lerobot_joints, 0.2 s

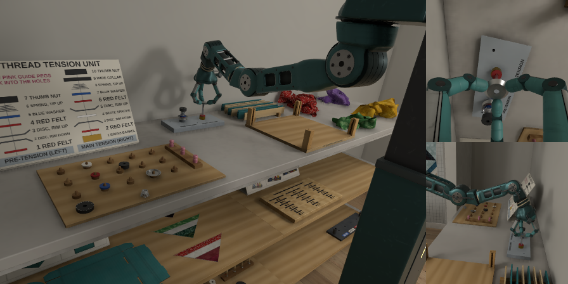R joints 5 65 48 -11 -74 -164, 722 -78 87, 0 0 -100, -93 37 0, 32, tips 0 -25 136, 20 12 136, -21 12 136. Torso joints 577. Base. Camera -267 725 431, 69 -62 -37, -63 -77 9
{"j1.pos": 5.1, "j2.pos": 65.1, "j3.pos": 47.6, "j4.pos": -11.0, "j5.pos": -74.3, "j6.pos": -164.2, "grip.pos": 21, "thumb_x.pos": 0.0, "thumb_y.pos": -24.6, "thumb_z.pos": 135.6, "index_x.pos": 20.4, "index_y.pos": 11.8, "index_z.pos": 135.5, "middle_x.pos": -20.8, "middle_y.pos": 12.0, "middle_z.pos": 135.5, "t1.pos": 577.0, "forward.pos": 0.0, "left.pos": 0.0, "turn_left.pos": 0.0}

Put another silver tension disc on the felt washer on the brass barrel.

{"j1.pos": 5.2, "j2.pos": 64.1, "j3.pos": 47.1, "j4.pos": -11.0, "j5.pos": -72.8, "j6.pos": -163.9, "grip.pos": 11, "thumb_x.pos": 0.0, "thumb_y.pos": -23.3, "thumb_z.pos": 135.1, "index_x.pos": 17.4, "index_y.pos": 10.3, "index_z.pos": 134.1, "middle_x.pos": -17.8, "middle_y.pos": 10.6, "middle_z.pos": 134.1, "t1.pos": 577.0, "forward.pos": 0.0, "left.pos": 0.0, "turn_left.pos": 0.0}
